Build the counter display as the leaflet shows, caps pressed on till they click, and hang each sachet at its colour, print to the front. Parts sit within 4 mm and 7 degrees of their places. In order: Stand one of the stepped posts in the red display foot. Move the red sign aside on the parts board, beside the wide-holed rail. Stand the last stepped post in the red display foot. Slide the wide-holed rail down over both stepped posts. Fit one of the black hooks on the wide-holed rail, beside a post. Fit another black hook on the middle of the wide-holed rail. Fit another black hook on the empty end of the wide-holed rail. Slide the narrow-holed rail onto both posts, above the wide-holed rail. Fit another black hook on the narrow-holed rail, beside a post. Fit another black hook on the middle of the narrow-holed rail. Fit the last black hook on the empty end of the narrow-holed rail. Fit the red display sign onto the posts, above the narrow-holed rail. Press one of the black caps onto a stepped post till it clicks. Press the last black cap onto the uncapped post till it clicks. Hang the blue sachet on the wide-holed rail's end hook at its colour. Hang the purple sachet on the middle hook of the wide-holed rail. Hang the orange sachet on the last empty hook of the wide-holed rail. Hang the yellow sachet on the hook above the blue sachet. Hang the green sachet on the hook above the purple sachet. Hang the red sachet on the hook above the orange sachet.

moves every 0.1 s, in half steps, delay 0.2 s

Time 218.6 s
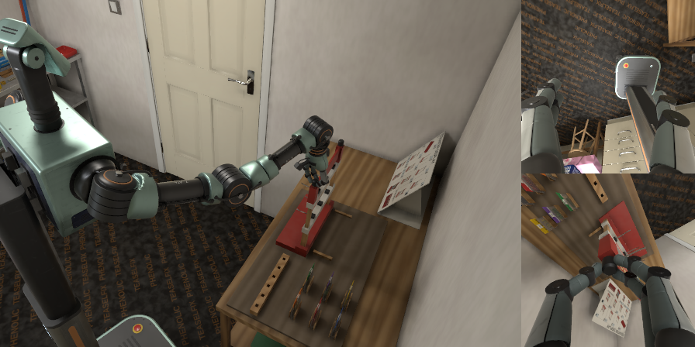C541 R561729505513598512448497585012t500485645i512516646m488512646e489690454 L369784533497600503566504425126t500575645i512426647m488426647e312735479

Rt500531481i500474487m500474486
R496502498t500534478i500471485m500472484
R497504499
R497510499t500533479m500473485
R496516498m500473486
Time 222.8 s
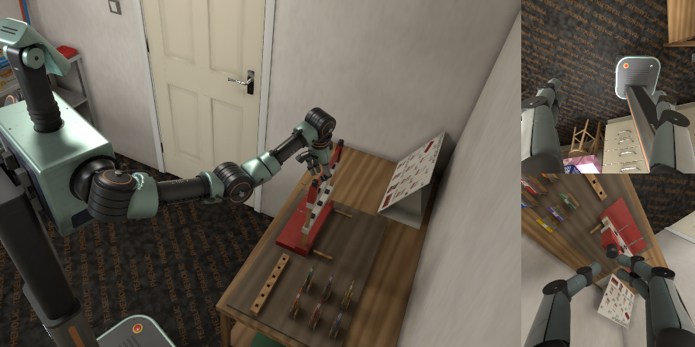C541 R562719504516598514454495589020t500482645i512519646m488519646e490687454 L369784533497600503566504425126t500575645i512426647m488426647e312735479

R522514459517536494500t500501500i500498500m500498500
R518518456517536494500t500508497i500495498m500494498
R515518456518538496500t500514494i500489496m500489496
R514522454517536497500t500501500i500500501m500500501
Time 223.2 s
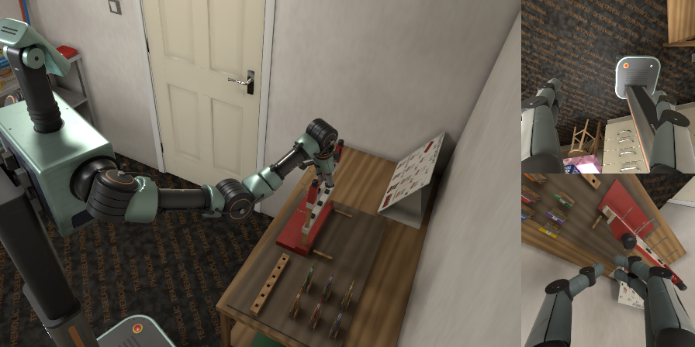C541 R567721496524595520477485596013t500486644i512516645m488516646e491695446 L369784533497600503566504425126t500575645i512426647m488426647e312735479

R516526453515536498500t500493503i500503502m500503502
R514528454516536500500
R513530452518536498500
R511532449518536498500
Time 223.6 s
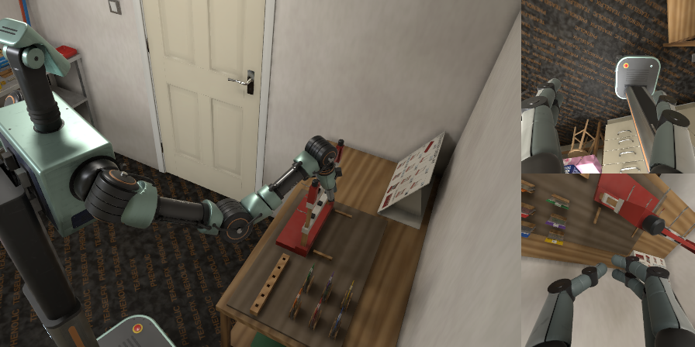C541 R571726486532592524503474597009t500487644i512514646m488514646e490704435 L369784533497600503566504425126t500575645i512426647m488426647e312735479

R511532449516536500500
R510536447517538501500m500501500
R508538448518536503500
R505540447518536503500
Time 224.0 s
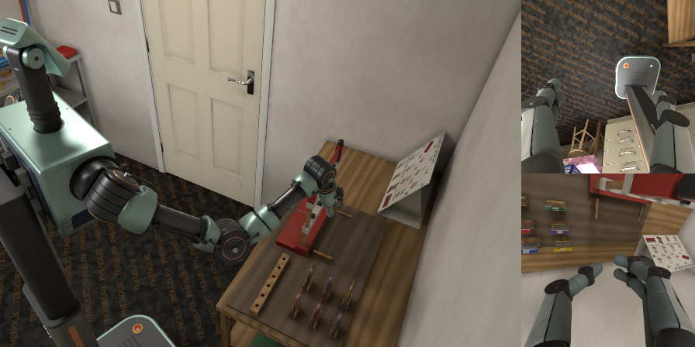C541 R574733476539588526527462589015t500483645i512515646m488515646e489710423 L369784533497600503566504425126t500575645i512426647m488426647e312735479

R504540446518536503500
R503540447518536503500
R502542445518536503500
R500542446518534503500
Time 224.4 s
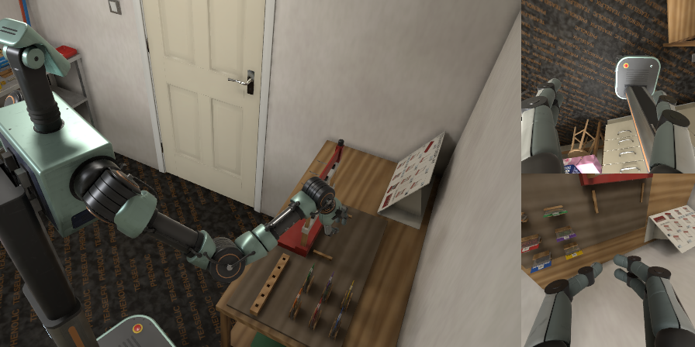C541 R576742465544586526550452573015t500483645i512516646m488516646e486714410 L369784533497600503566504425126t500575645i512426647m488426647e312735479

R498544447519534505500
R496546448519534505500
R496546448520536506500
R495544449520534506500
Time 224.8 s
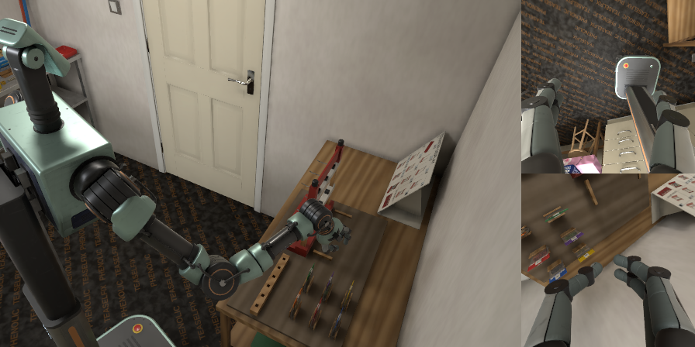C541 R577752454548584526567446551015t500483645i512516646m488516646e483716398 L369784533497600503566504425126t500575645i512426647m488426647e312735479

R494546448520534506500
R493546450520534506500
R493544450520534506500
R491544451522534505500
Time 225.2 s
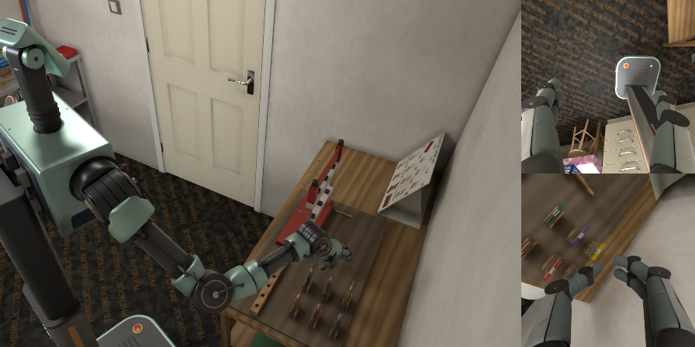C541 R576762443551582526579444524015t500483645i512516646m488516646e479715388 L369784533497600503566504425126t500575645i512426647m488426647e312735479

R490544450522534505500
R491542451522532505500
R493542450522532505500
R491542451522534505500
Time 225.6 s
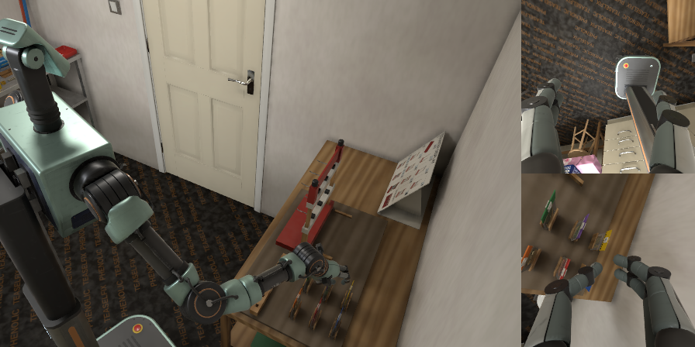C541 R575772433553580526584446496015t500483645i512516646m488516646e475715380 L369784533497600503566504425126t500575645i512426647m488426647e312735479

R491542451522534505500
R492540449521534504500
R493538450521532504500
R492540449523532503500
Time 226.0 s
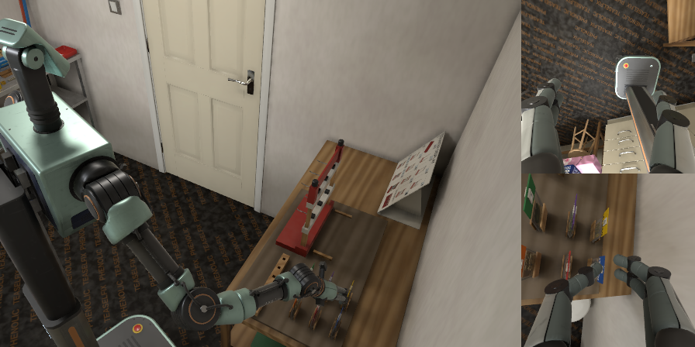C541 R574781423556578526581452467015t500483645i512516646m488516646e472714375 L369784533497600503566504425126t500575645i512426647m488426647e312735479

R493540450522532501500
R495536461514526501500
R497530476510518501500
R500520493
